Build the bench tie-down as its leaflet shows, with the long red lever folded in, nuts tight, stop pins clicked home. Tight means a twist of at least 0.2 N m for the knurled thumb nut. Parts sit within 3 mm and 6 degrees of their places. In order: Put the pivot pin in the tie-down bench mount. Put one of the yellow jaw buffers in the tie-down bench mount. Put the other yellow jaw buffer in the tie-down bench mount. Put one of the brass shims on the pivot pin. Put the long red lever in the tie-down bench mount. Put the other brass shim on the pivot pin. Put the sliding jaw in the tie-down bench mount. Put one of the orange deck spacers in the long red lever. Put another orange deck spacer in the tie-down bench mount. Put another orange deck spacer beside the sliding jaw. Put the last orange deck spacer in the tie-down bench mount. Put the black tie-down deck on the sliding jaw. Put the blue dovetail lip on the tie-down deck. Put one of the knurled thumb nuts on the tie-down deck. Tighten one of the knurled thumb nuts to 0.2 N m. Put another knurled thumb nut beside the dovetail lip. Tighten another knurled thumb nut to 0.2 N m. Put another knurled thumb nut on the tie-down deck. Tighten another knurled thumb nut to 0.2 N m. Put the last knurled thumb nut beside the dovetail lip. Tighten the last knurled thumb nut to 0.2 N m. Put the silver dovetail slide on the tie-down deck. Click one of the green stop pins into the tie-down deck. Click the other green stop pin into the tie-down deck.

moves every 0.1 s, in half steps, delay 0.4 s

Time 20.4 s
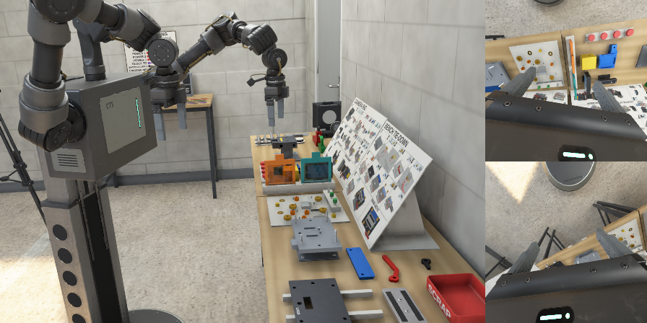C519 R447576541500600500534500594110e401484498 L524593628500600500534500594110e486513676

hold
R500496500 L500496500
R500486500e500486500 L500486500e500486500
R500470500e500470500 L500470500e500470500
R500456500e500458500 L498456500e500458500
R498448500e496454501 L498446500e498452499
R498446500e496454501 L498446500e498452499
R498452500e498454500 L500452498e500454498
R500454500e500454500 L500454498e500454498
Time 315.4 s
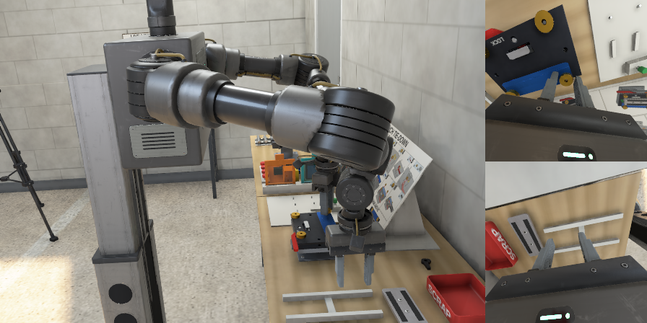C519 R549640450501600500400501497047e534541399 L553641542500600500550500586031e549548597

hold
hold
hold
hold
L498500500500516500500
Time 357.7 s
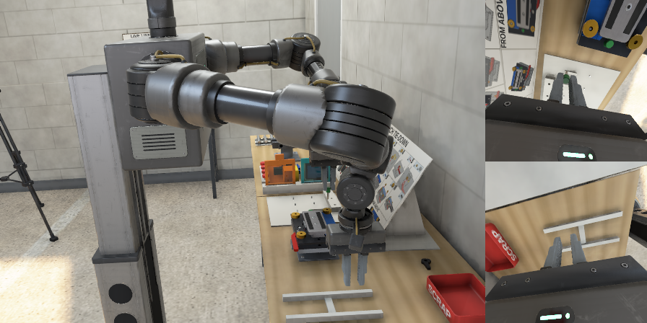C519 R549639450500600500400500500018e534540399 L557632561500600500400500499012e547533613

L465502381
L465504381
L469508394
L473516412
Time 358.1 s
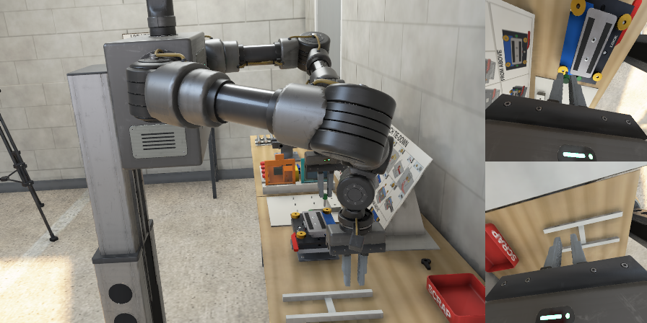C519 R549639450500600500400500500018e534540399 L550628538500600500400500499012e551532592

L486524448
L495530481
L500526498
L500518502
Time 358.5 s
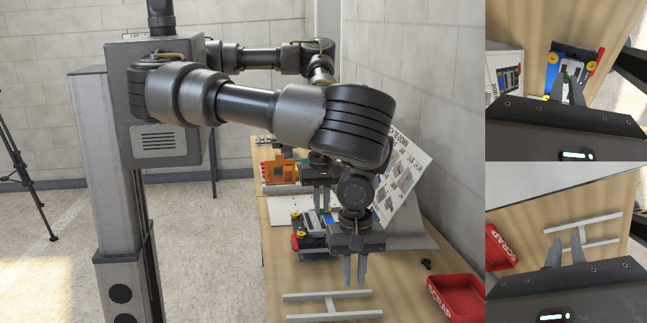C519 R549639450500600500400500499018e534540399 L543629514500600500400500499012e550535569

hold
hold
hold
hold
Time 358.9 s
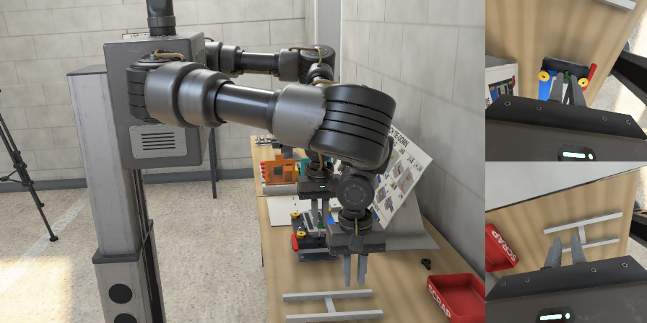C519 R549639450500600500400500499018e534540399 L542634507500600500400500499012e549539562

hold
L499502502501500498500
L499504502500500492500
L499506502500500490500
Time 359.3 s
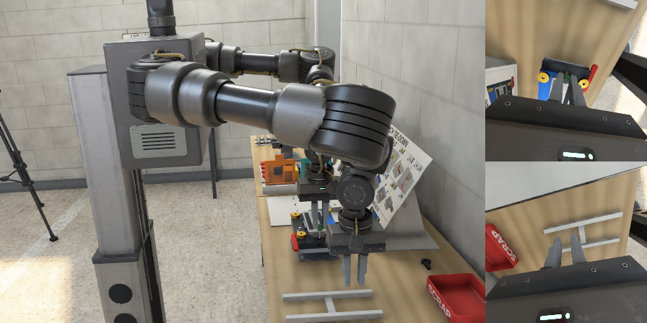C519 R549639450500600500400500499018e534540399 L542635507500600500400500499012e549540562

L499508502
L499508502501500498500
L500510500
L500510500
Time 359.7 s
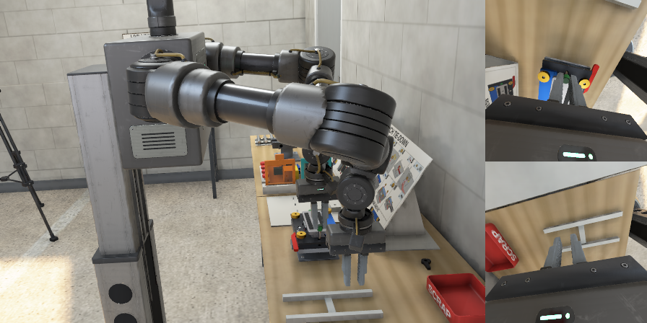C519 R549639450500600500400500500018e534540399 L542636508503600500400503499012e548540561

L500510500
L500508500500500498500
hold
hold
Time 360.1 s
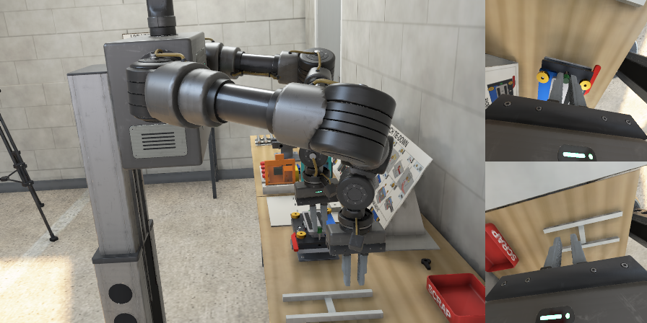C519 R549639450500600500400500500018e534540399 L541638508505600501400505499012e548541560

hold
L500504500
L500508500
L500510500
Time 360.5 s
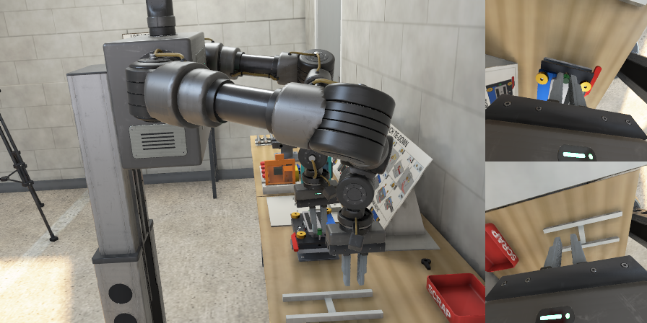C519 R549639450500600500400500499018e534540399 L541639508506600500400506499012e548542560

L500512502
L500510500
L500510500
L500512500
L500514500
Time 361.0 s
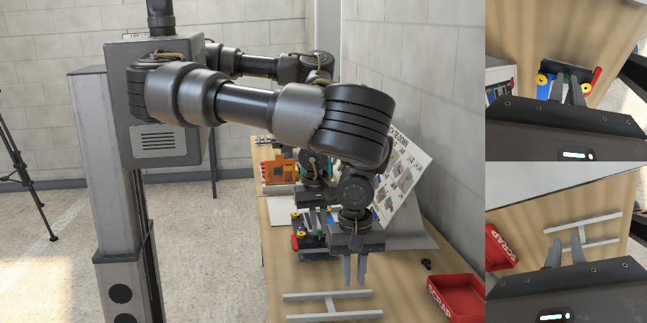C519 R549639450500600500400500499018e534540399 L541640508506600501400506499012e548543560

L500516500
L502518501
L502518501
L502514500
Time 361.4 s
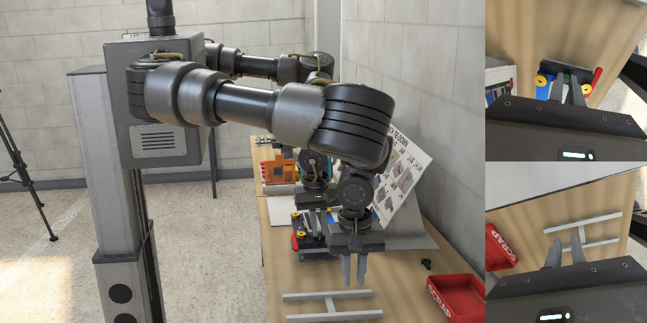C519 R549639450500600500400500499018e534540399 L541641508506600501400506499012e548544560

L502512500
hold
hold
L502508500
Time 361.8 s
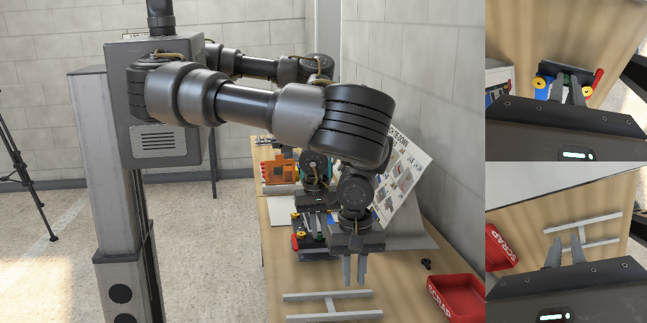C519 R549639450500600500400500500018e534540399 L541643508506600500400506499012e548545560

L502504500
L502500500
L500498500
hold
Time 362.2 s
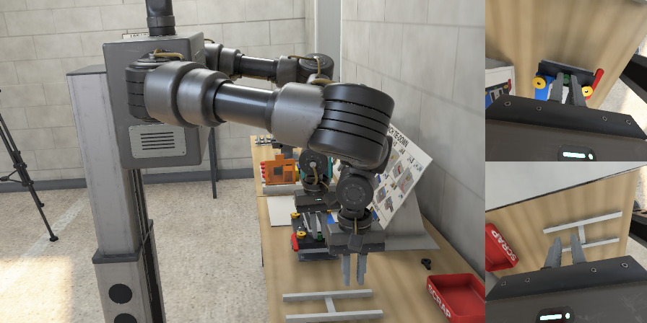C519 R549639450500600500400500499018e534540399 L541643508506600501400506499012e548545560

L500496500
hold
hold
L500500500
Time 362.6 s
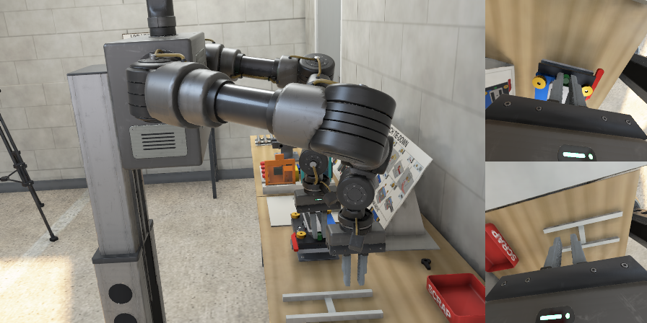C519 R549639450500600500400500499018e534540399 L541643508506600501400506499012e548545560

hold
hold
hold
L500500500500500500524
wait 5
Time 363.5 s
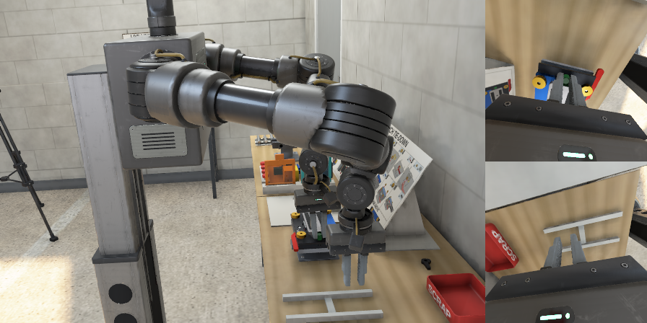C519 R549639450500600500400500500018e534540399 L541643508506600500400506499013e548545560

L498494500
L500478500
L496456501
L486432501499500502500
L474416502499500506500e507434504
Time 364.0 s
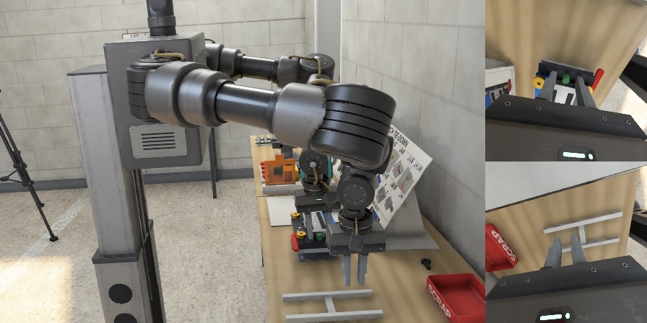C519 R549639450500600500400500499018e534540399 L541643508506600500400506499036e548545560

L466406502500500508500e502408501
L464412502
L469434501501500506500
L480460501e495458497
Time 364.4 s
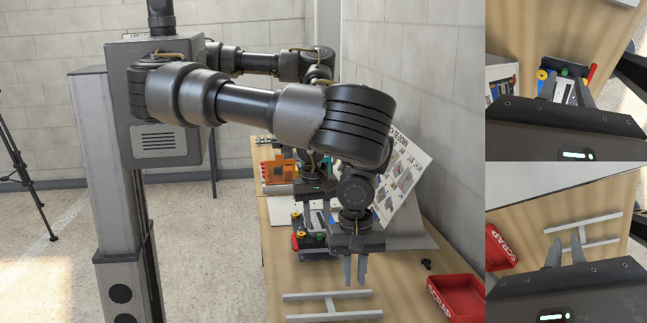C519 R549639450500600500400500499018e534540399 L540633508505600500400505499036e548539561

L492482502
hold
hold
L508516517500500500531
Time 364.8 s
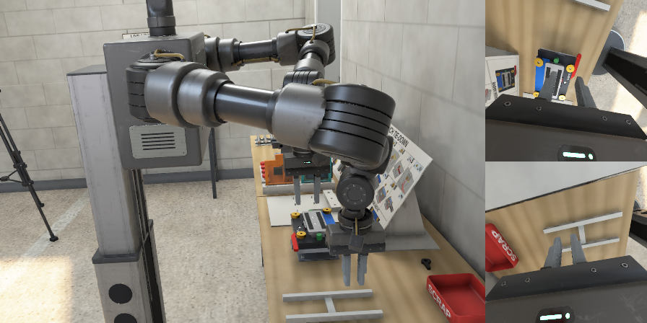C519 R549639450500600500400500500018e534540399 L533617508501600500400501499036e549524561

L515536536
L523554554
L527564563
L528566565
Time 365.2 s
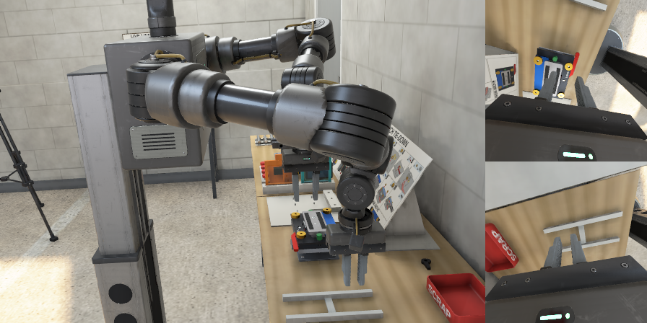C519 R549639450500600500400500499018e534540399 L533616508500600500400500499036e548521561

L525562562
L519546547
L514530532
L508514515500500500500
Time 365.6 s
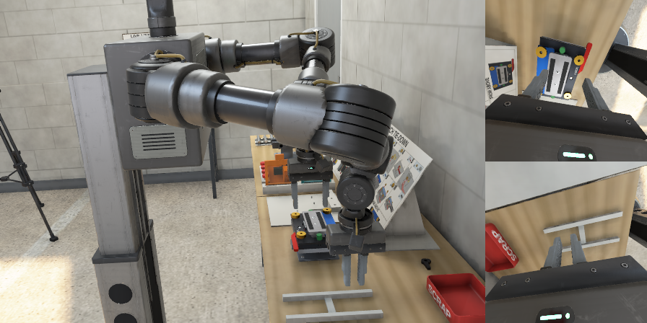C519 R549639450500600500400500499018e534540399 L538627519500600500400500499067e550528569

hold
hold
hold
L498508500
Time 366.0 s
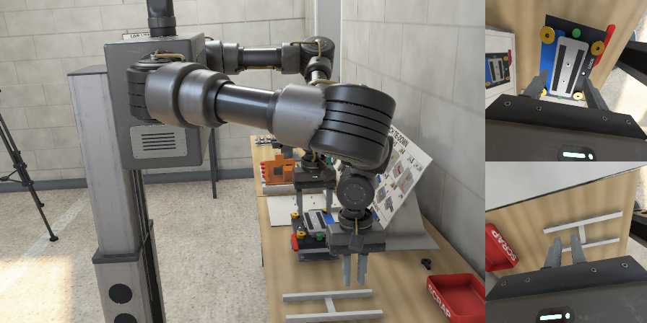C519 R549639450500600500400500499018e534540399 L541635528500600500400500499067e551535578

L498516500
L498524500
L500522500
L502518500
L500510500
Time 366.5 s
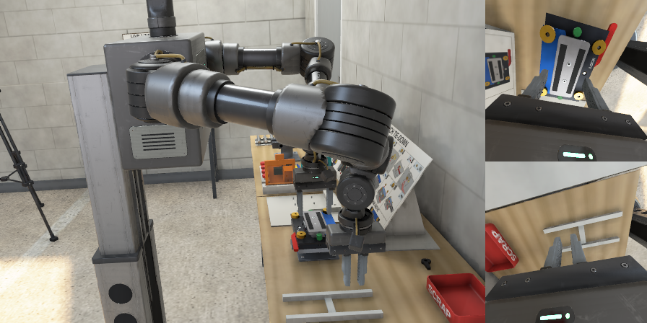C519 R549639450500600500400500500018e534540399 L541636528500600500400500499067e551535579

L500504500
hold
L500500500
hold
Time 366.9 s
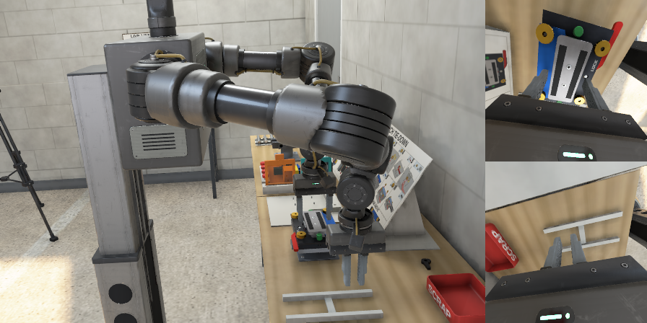C519 R549639450500600500400500499018e534540399 L541640528500600500400500499067e551539578

hold
L500500500500500500485
hold
hold
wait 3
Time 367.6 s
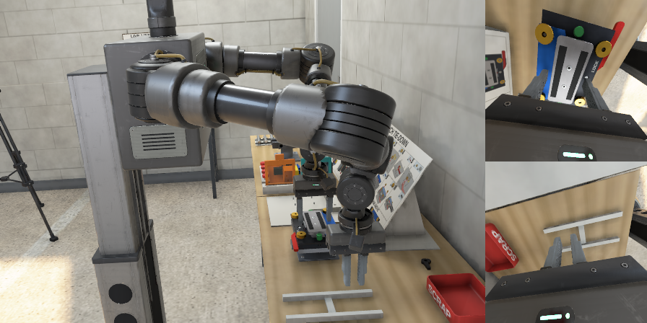C519 R549639450500600500400500499018e534540399 L541641528500600500400500499067e551539578

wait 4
L500500498
L499500496
L499500494
L499500496
hold
hold
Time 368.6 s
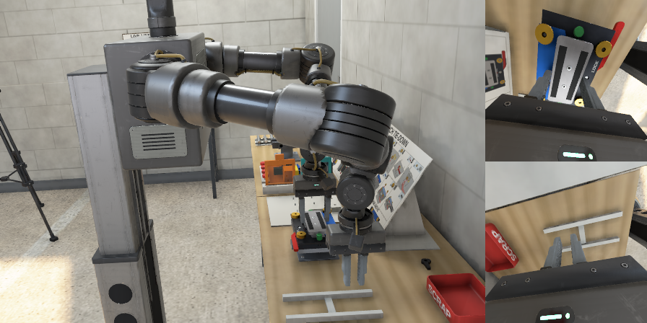C519 R549639450500600500400500499018e534540399 L541641528500600500400500499056e551540578

L500500500500500500510
L500500500500500500508
hold
hold
L500496500
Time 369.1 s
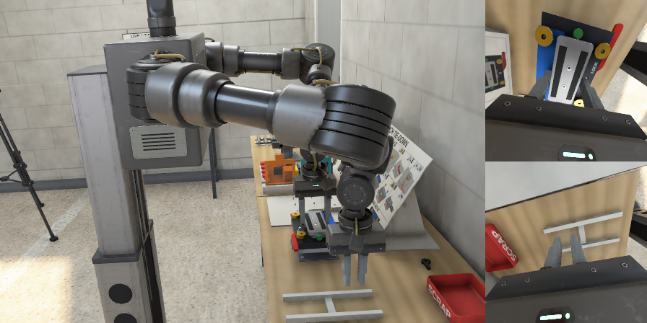C519 R549639450500600500400500499018e534540399 L541641527500600500400500499056e551540577

L500480500
L497460495
L487438470
L473422445
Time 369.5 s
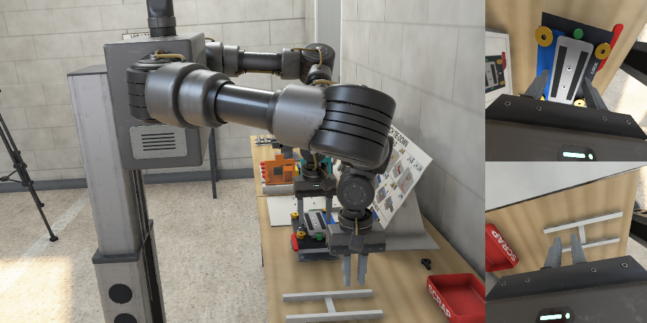C519 R549639450500600500400500499018e534540399 L541641527500600500400500499064e551540577

L466414426
L463416420e488436431
L471436437e486450442
L480458460e488470460
